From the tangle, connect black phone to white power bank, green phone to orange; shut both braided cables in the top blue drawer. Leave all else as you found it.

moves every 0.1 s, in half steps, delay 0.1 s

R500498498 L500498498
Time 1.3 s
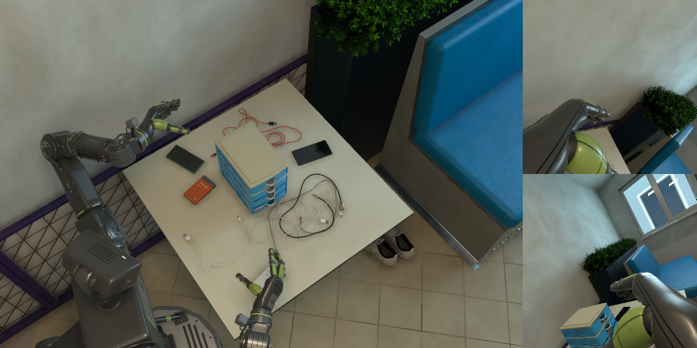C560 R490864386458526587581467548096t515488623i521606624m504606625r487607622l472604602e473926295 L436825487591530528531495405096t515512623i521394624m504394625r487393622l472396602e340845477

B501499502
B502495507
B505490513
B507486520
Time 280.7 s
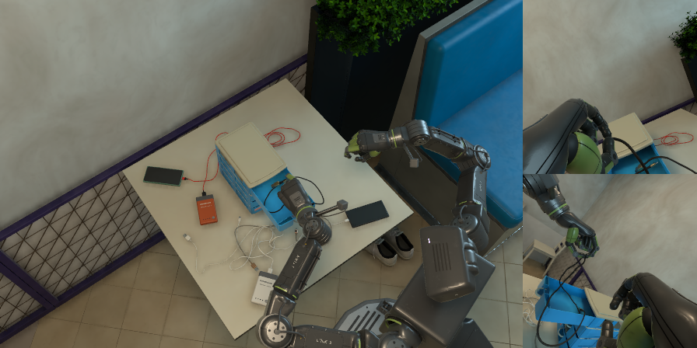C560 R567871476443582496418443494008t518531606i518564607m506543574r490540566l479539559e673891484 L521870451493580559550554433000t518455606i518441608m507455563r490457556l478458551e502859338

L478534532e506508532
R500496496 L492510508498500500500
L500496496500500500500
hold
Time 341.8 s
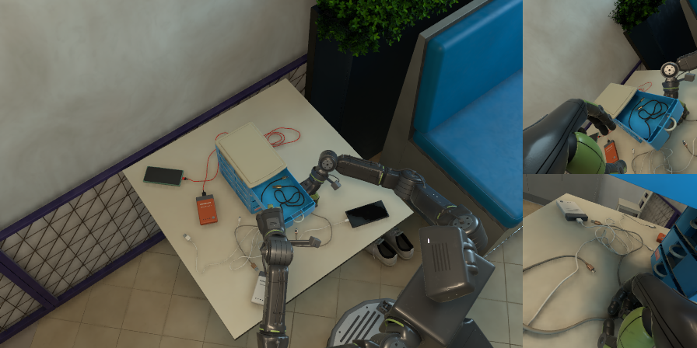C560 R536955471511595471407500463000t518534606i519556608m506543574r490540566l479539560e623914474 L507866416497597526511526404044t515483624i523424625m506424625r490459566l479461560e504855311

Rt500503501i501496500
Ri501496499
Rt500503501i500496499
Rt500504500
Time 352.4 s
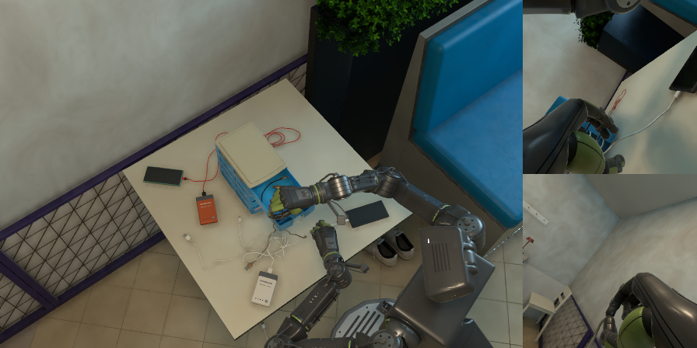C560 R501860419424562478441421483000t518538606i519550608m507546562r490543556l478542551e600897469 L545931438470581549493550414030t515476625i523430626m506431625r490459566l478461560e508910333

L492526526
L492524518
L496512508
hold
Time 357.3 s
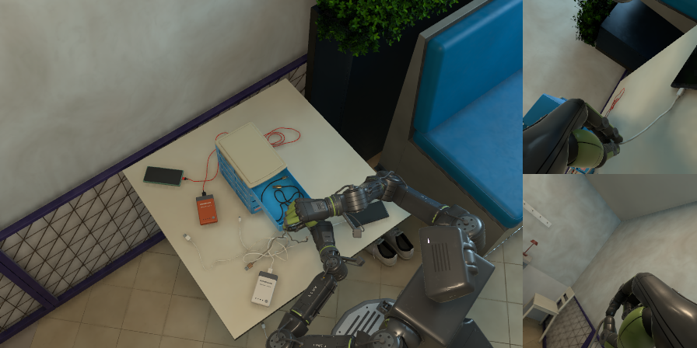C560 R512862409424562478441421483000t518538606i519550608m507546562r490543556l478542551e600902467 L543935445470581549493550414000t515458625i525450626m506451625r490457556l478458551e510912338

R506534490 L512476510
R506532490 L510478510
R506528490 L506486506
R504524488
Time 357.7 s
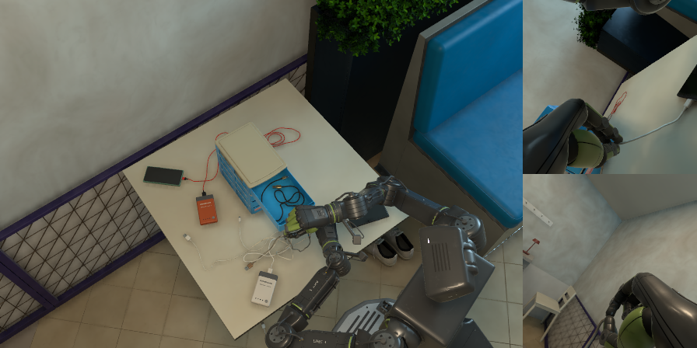C560 R512869407424562478441421483000t518538606i519550608m507546562r490543556l478542551e602908465 L545930447470581550493550414000t515458625i525450626m506451625r490457556l478458551e509909343

R502512486
R502502482
R504494484
R504486486
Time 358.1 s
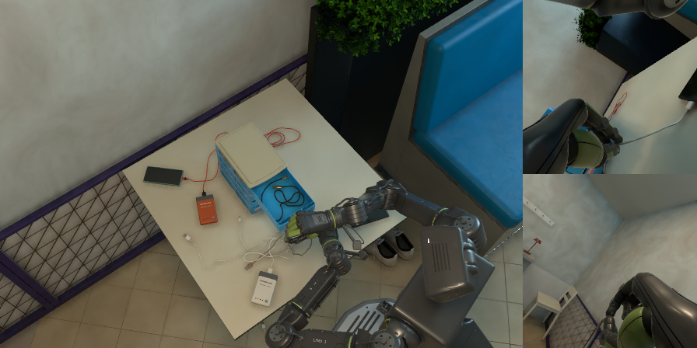C560 R513873405424562478441421483000t518538606i519550608m507546562r490543556l478542551e602911463 L545930447470581549493550414000t515458625i525450626m506451625r490457556l478458551e509909343

R504472492e492468514
R502460500e494448526
R504456506e494450522
R504454508e492460514
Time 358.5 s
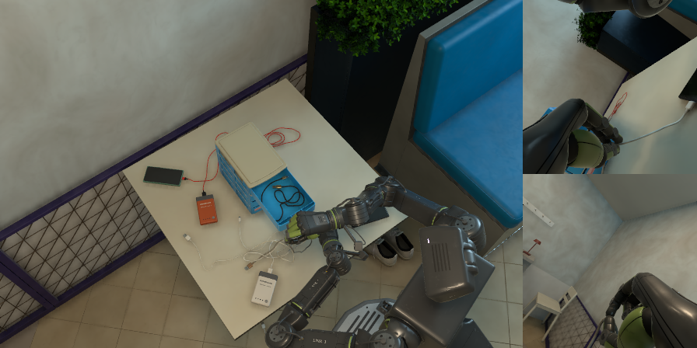C560 R513868403424562478441421483000t518538606i519550608m507546562r490543556l478542551e600905465 L545930447470581550493550414000t515458625i525450626m506451625r490457556l478458551e509909343

R504452508
R502456508
R502472504
R502488500
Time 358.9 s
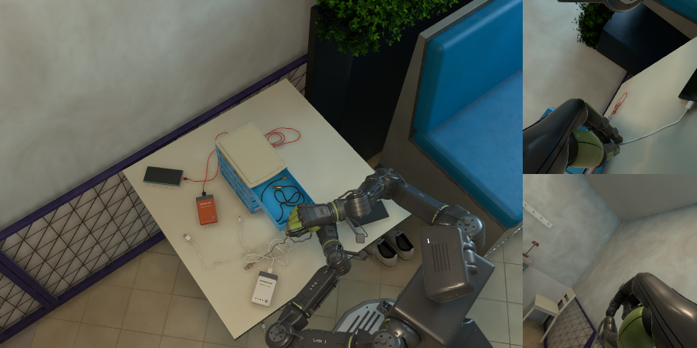C560 R513858405425562478441421483000t518538606i519550608m507546562r490543556l478542551e598897468 L545930447470581549493550414000t515458625i525450626m506451625r490457556l478458551e509909343

hold
hold
hold
hold
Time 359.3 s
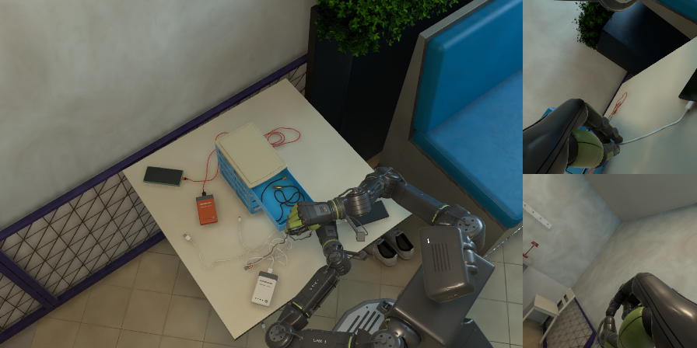C560 R513857405424562478441421483000t518538606i519550608m507546562r490543556l478542551e598896468 L545930447470581549493550414000t515458625i525450626m506451625r490457556l478458551e509909343

hold
R502500498
hold
hold
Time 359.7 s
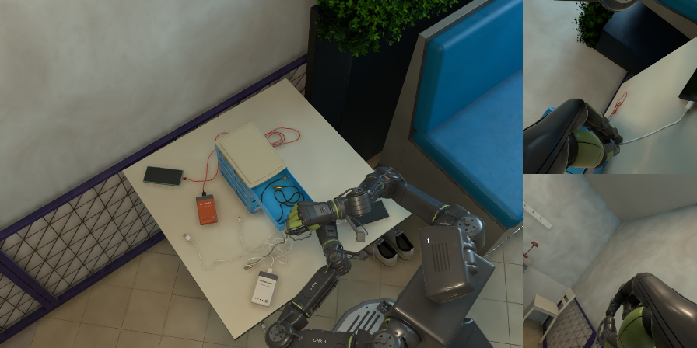C560 R513857405424562478441421483000t518538606i519550608m507546562r490543556l478542551e598896468 L545930447470581549493550414000t515458625i525450626m506451625r490457556l478458551e509909343

hold
R502496500
R500492498e502488506 L498510498
R498488496e500480506 L494524496
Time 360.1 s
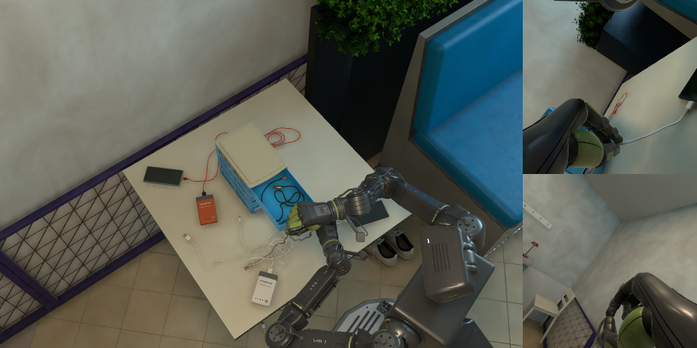C560 R513858405424562478441421483000t518538606i519550608m507546562r490543556l478542551e598896467 L545930447470581549493550414000t515458625i525450626m506451625r490457556l478458551e509909343

R498486494e500476508 L494532494
R498484494e500476508 L494532496
R498484494e496480502 L494530496
R498484496 L492528496
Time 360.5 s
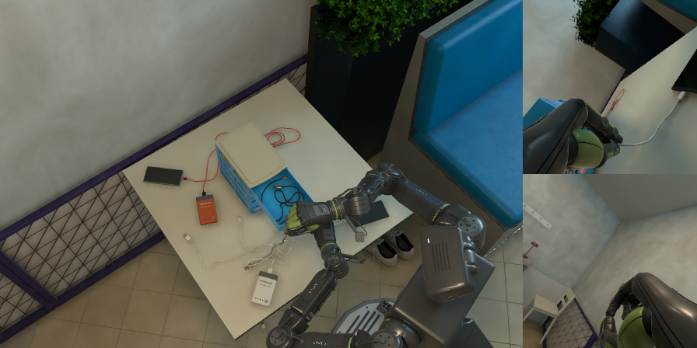C560 R512855404424562478441421483000t518538606i519550608m507546562r490543556l478542551e598891469 L544936446470581550493550414000t515458625i525450626m506451625r490457556l478458551e510912340

R498486496 L492528498
R498484496 L492528498
R498484494 L494526498
R500486494 L492524498
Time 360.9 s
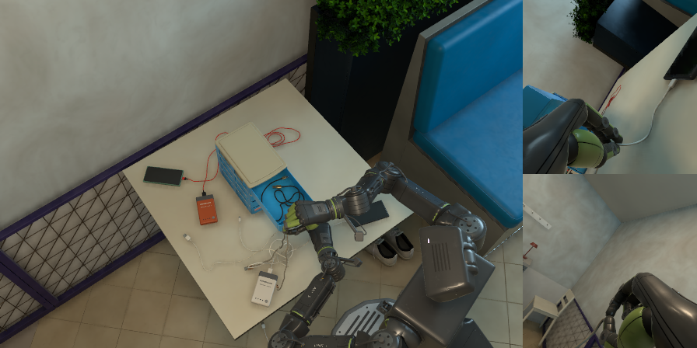C560 R511852404424562478441421483000t518538606i519550608m507546562r490543556l478542551e596889468 L542942446470581550493550414000t515458625i525450626m506451625r490457556l478458551e511915337

L496514498
hold
hold
hold
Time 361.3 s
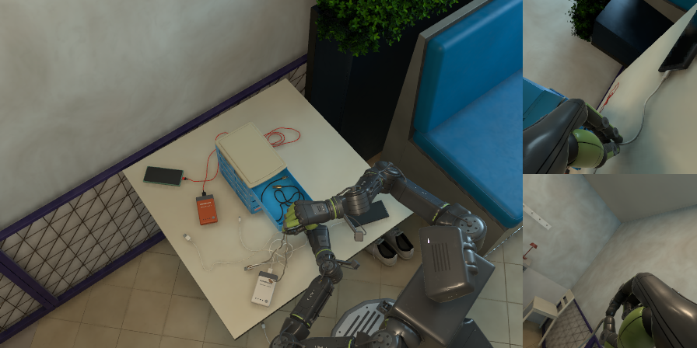C560 R511851403424562478441421483000t518538606i519550608m507546562r490543556l478542551e595887468 L540946446470581550494550414000t515458625i525450626m506451625r490457556l478458551e512916336

hold
hold
hold
hold
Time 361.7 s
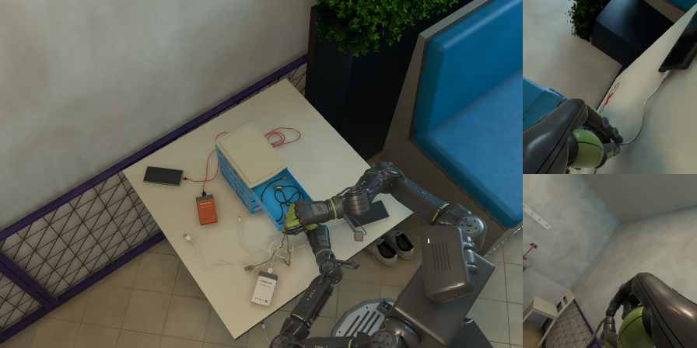C560 R511851403424562478441421483000t518538606i519550608m507546562r490543556l478542551e595887468 L540946446470581550494550414000t515458625i525450626m506451625r490457556l478458551e512916336

hold
hold
hold
hold
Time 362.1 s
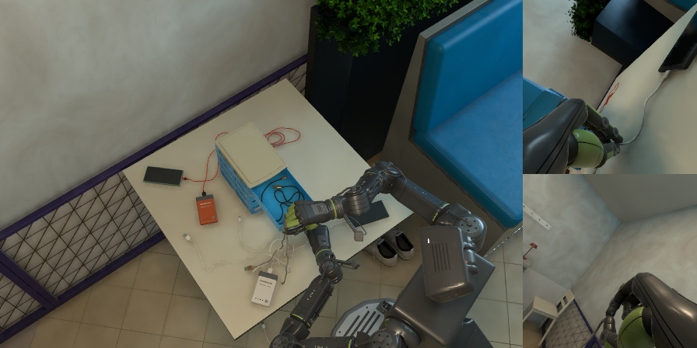C560 R511851403424562478441421483000t518538606i519550608m507546562r490543556l478542551e595887468 L540946446470581550494550414000t515458625i525450626m506451625r490457556l478458551e512916336

hold
L502498500
hold
hold
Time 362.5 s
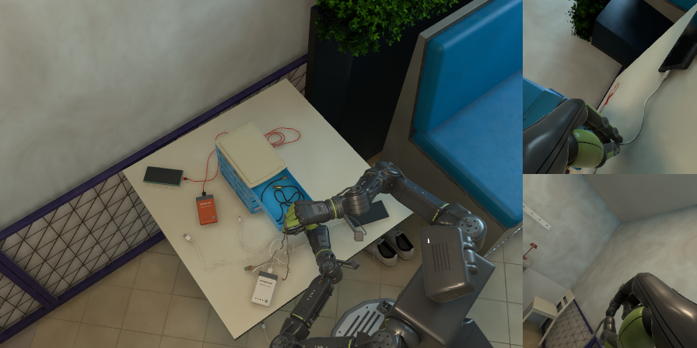C560 R511851403424562478441421483000t518538606i519550608m507546562r490543556l478542551e595887468 L540946446470581550494550414000t515458625i525450626m506451625r490457556l478458551e512916336

hold
hold
hold
hold
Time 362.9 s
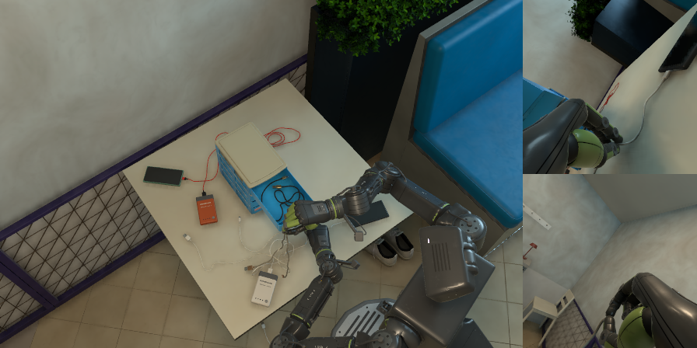C560 R511851403424562478441421483000t518538606i519550608m507546562r490543556l478542551e595887468 L540946446470581550494550414000t515458625i525450626m506451625r490457556l478458551e512916336

hold
hold
hold
hold
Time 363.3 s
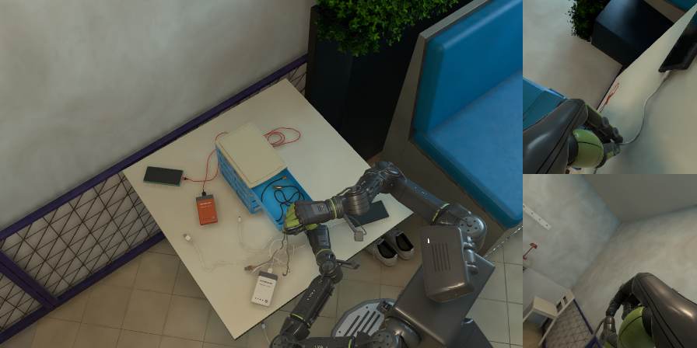C560 R511851403424562478441421483000t518538606i519550608m507546562r490543556l478542551e595887468 L540946446470581550494550414000t515458625i525450626m506451625r490457556l478458551e512916336

hold
hold
hold
hold
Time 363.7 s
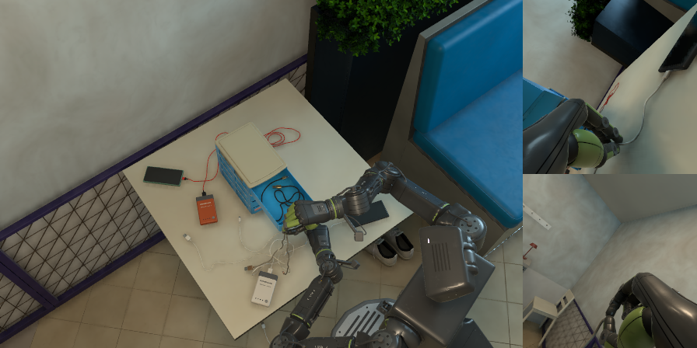C560 R511851403424562478441421483000t518538606i519550608m507546562r490543556l478542551e595887468 L540946446470581550494550414000t515458625i525450626m506451625r490457556l478458551e512916336

hold
hold
hold
hold
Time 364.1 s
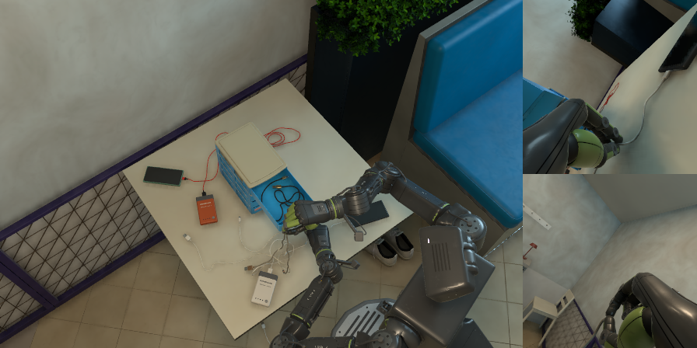C560 R511851403424562478441421483000t518538606i519550608m507546562r490543556l478542551e595887468 L540946446470581550494550414000t515458625i525450626m506451625r490457556l478458551e512916336

hold
hold
hold
hold
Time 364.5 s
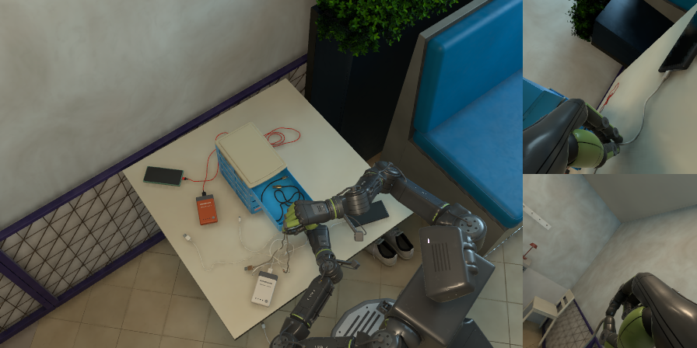C560 R511851403424562478441421483000t518538606i519550608m507546562r490543556l478542551e595887468 L540946446470581550494550414000t515458625i525450626m506451625r490457556l478458551e512916336

hold
hold
hold
hold
hold
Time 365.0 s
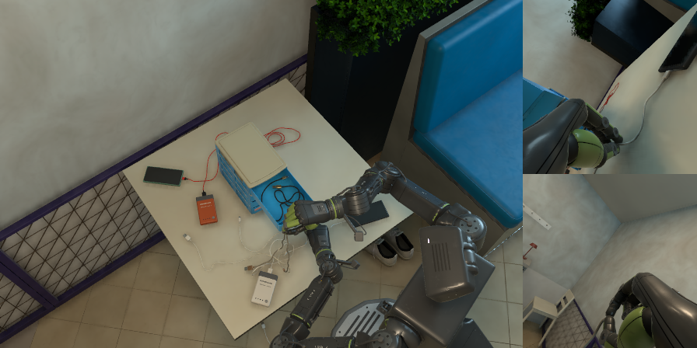C560 R511851403424562478441421483000t518538606i519550608m507546562r490543556l478542551e595887468 L540946446470581550494550414000t515458625i525450626m506451625r490457556l478458551e512916336

hold
hold
R490488514500498502500 Lt501489496i497506498m500502498
R478478530498498504500 L502500500t501499499i499497500m500494500r500502504l501502502
R474476538498500506500 Lt500512500i500487501m500484501r500504505l500501504
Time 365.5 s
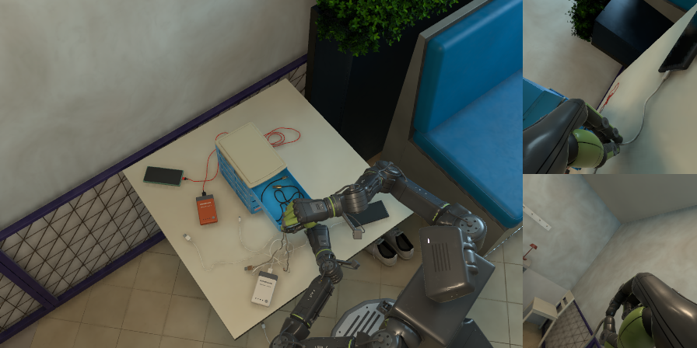C560 R509849405424561478441421482000t518538606i519550608m507546562r490543556l478542551e596887468 L541946446470581550494550414000t515458625i525449626m506451625r490457556l478458551e512916336

R476478536498500506500 L502500500t500518500i500483500m500480501r500502509l501502508
R476476536498500506500 L502500500t500520500i500481500r500501506
R478476536498500506500 Lt500510500i499491499r500500504
R480474532498500506500 L502502498t500506500r500500502
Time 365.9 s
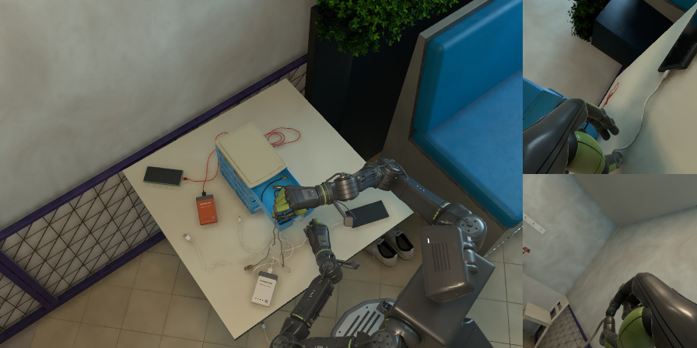C560 R503845413422558476445418484000t518538606i519550608m507546562r490543556l478542551e597885469 L541946446470581550494550414026t515472624i525431626m506432625r490460565l479461558e512917336

R480468530500500506500 Ll500500501
R484462524500502506500 Lt501505501
R488460520498502506500 Lt501506501
R492456514498502506500 L502500496t502507501
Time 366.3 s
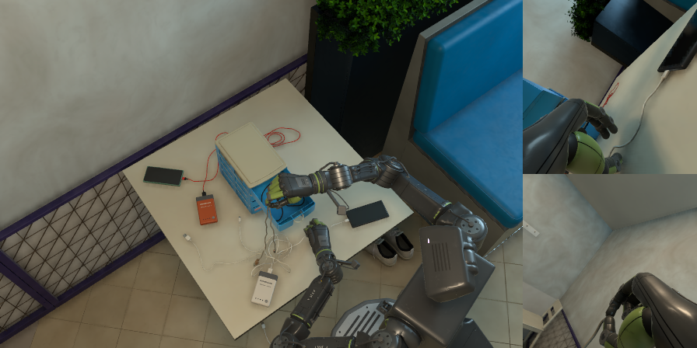C560 R498838419419554476448416485000t518538606i519550608m507546562r490543556l478542551e597881470 L541946446470581550493550414027t514473623i524431625m506430625r490460566l479461560e512917336

R496452512498502506500 L504494494t502507502
R498450510498502508500 L508480486t502507502
R496450512498502508500 L512464480t502506501e488482496
R496450510498502506500 L514456478t500499500e486478496
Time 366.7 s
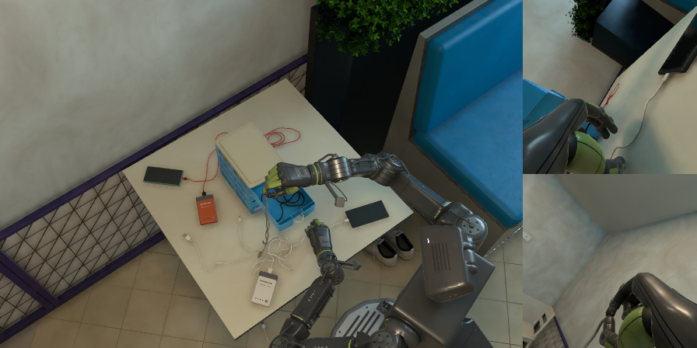C560 R497828422417550477452413486000t518538606i519550608m507546562r490543556l478542551e595876469 L542944444470581550494550414034t516479625i524431625m506430625r490460566l479461560e512916335

R496450510498502506500 L514458476t499497499e488480494
R498450510498504506500 L514460470t499496499e490484488
R498454510500504506500 L512462466e490484484
R500470506500502504500 L512464462e490484480
